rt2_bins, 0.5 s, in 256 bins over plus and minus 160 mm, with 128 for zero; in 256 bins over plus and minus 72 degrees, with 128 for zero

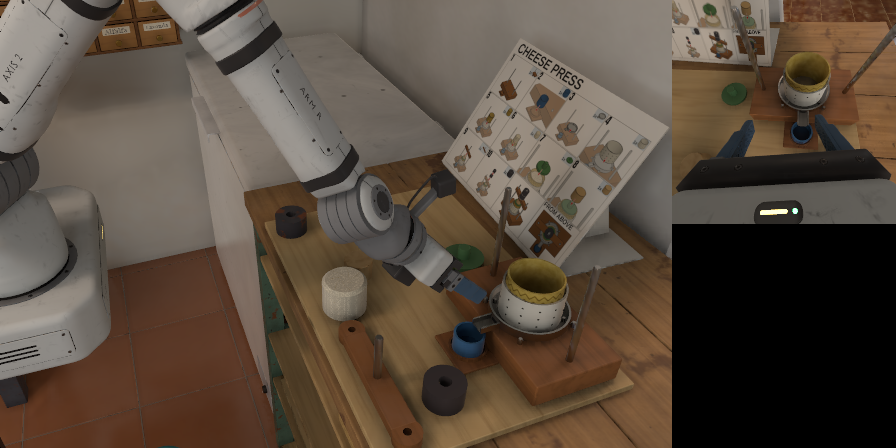R 636 -229 140, 70 10 -71, 16 -99 2, 86. Camera 274 -793 694, 26 77 -58, 95 -33 -1

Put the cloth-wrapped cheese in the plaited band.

0 52 185 110 128 133 155 56
